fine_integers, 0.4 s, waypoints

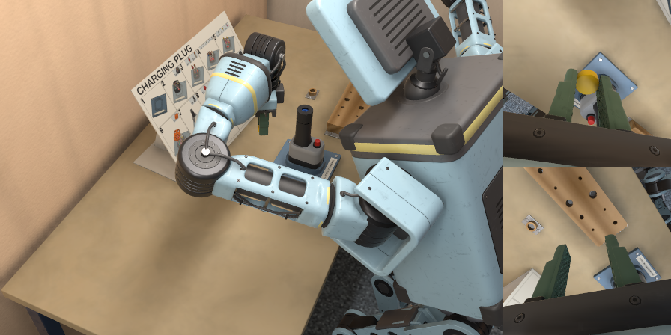R 395 -255 227, 0 -1 -100, -97 23 0, 40. L 430 123 202, 0 0 -100, 69 -72 0, 23. Base. Camera -183 931 1091, 44 -55 -71, -78 -63 0
39477,-25529,22680,19427,-24588,54,3996,43041,12288,20206,-29131,-11651,-2,2298,0,0,0

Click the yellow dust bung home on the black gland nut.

39506,-25560,22703,19432,-24598,49,3996,40528,2926,23073,-29169,-11651,16,17,1,1,1
